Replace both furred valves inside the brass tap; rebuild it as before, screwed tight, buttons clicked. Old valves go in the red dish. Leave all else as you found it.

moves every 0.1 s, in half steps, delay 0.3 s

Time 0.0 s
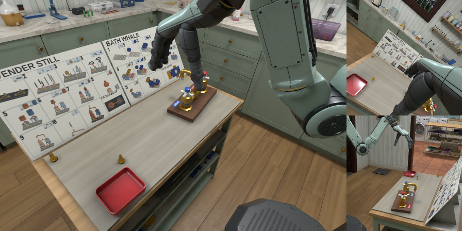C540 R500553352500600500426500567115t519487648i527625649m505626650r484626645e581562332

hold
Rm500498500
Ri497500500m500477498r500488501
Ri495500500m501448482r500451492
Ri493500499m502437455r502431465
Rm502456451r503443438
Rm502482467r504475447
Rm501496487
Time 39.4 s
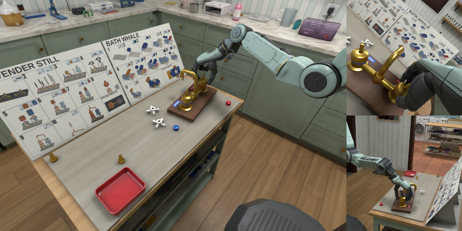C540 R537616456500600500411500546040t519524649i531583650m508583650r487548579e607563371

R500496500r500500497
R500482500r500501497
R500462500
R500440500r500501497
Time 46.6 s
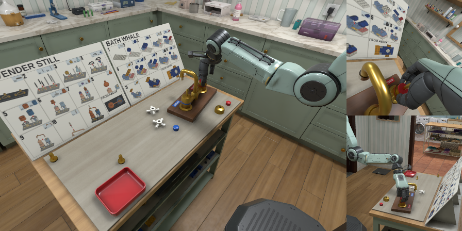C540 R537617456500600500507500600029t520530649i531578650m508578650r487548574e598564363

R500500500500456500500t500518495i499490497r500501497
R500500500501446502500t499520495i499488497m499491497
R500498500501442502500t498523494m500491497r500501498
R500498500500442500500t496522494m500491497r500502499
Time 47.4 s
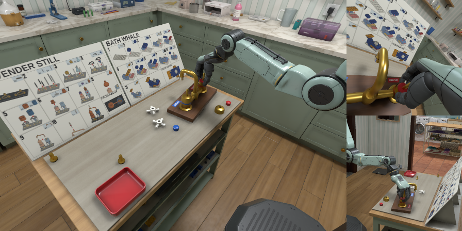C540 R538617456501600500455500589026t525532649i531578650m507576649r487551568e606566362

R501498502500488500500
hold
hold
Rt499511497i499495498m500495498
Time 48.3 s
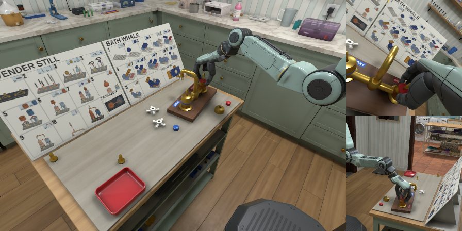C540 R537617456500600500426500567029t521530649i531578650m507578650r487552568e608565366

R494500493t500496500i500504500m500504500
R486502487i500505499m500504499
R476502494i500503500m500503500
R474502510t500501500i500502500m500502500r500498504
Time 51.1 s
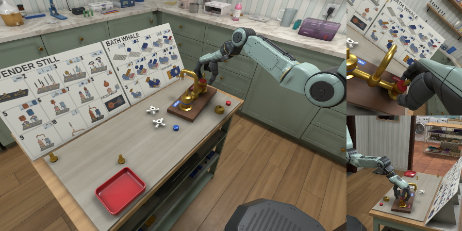C540 R539616455500600501426499568039t518529648i531588650m508587650r487548579e609566365

R494498537i500501500
R520500526m500499500
R525500528t496505499m500501500
R522498533t495506499
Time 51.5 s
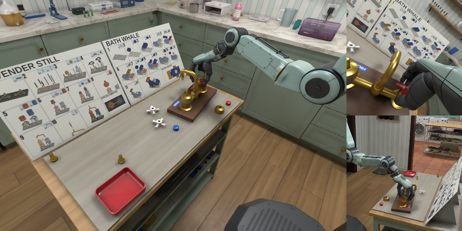C540 R533616456500600500426501567041t521524649i531584650m508584650r487548579e605565367

R531498514t495509498
R540498487t497510498
R515500467t500503500
R481498464t501499501
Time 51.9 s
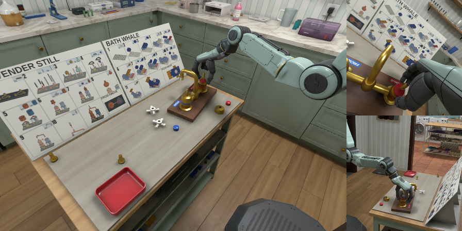C540 R538616461500600500426500567042t519524649i531584650m508585650r487548579e606563370

R465500458t501497501
R466502462t501498500i500493499
R467502493
R471500529i500499500m501494499
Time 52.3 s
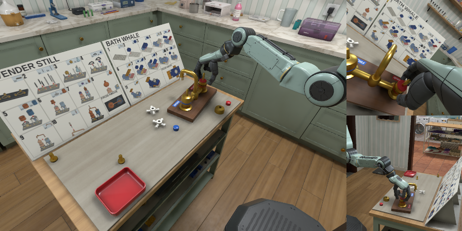C540 R539616455500600500426500567039t519529649i531588650m508586650r487548579e609566365

R494498537i500501500m500497499
R520500526m500499500
R525500528m500501500
R522498533t494506499
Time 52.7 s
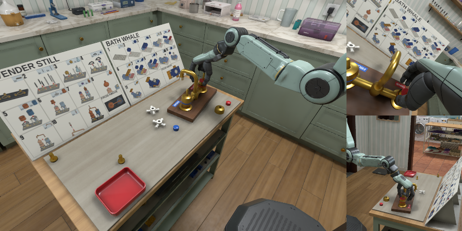C540 R533616456500600500426501567040t521524649i531583650m508584650r487548579e605565367

R531498514t494509499
R540500487t496510499
R515500467t500503500
R481498464t502499500
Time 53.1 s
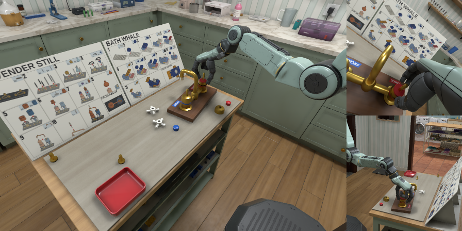C540 R538616461500600500426500567042t519524649i531584650m508585650r487548579e606563370

R468502459t502498500
R467502464t501498500i499493499
R467502493
R470500527i500500501m500494499
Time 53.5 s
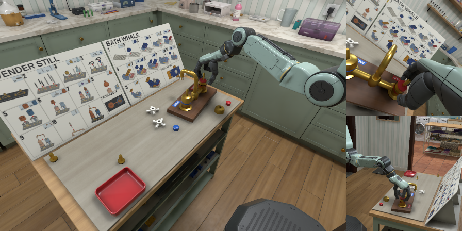C540 R539616455500600500426500567039t519529648i531588650m508587650r487548579e609566365

R493498535i500501501m500498500
R520500528
R525498530t497504500m500501500
R522498533t495506500
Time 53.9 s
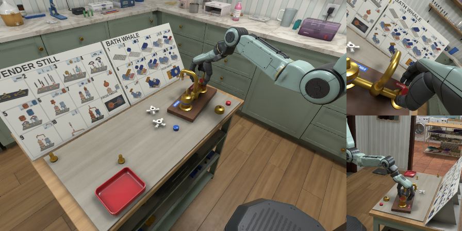C540 R533616455500600500426501567041t521525649i530584650m508584650r487548579e605565367

R530498512t495509499
R539498485t497510499
R515500467t500503499
R481498464t501499500
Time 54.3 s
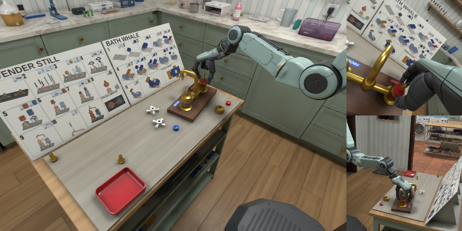C540 R538616461500600500426500567042t519524649i530584650m508585650r487548579e606563370

R466500460t501497500i500495499
R468502461t501498500i500493498
R481502485m500496499
R494500514i501500500m500494499
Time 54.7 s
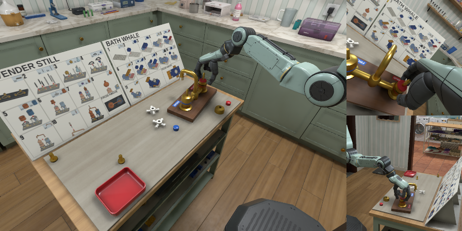C540 R539616455500600500426500567039t519529648i531588651m508587650r487548579e609566365

R506500527i500501501m500494499
R513500523
R510500512m500501500
hold
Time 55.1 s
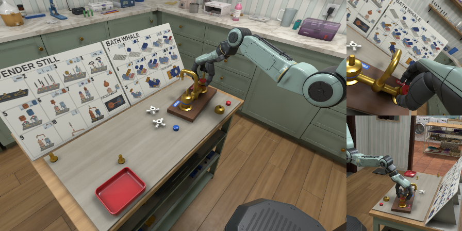C540 R536616454500600500426500567038t519528648i531584650m508585650r487548579e607566365

hold
hold
R494500493
R486502487
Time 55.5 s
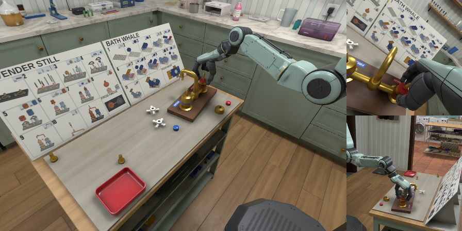C540 R537616456500600500426500567038t519528648i530584650m508585650r487548579e607565366

R476502494
R473500508
R495498518
R519498522
